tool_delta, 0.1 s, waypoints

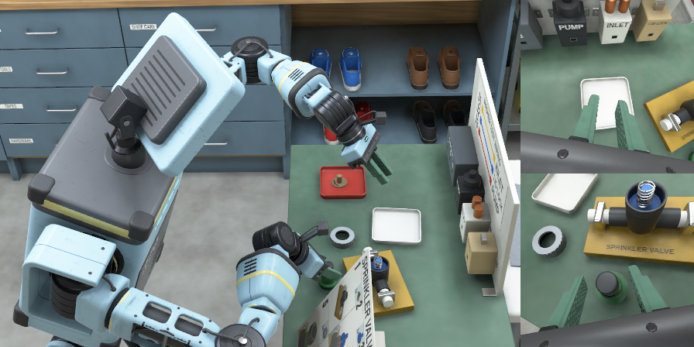R 79 1442 1348, 57 75 32, 49 0 -87, 54. L 229 1345 1551, 58 77 -25, -41 1 -91, 22. Base. Camera 1501, -3 65 76, 100 5 0

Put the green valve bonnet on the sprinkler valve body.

R500500499500501500455 L500501500 B500500500
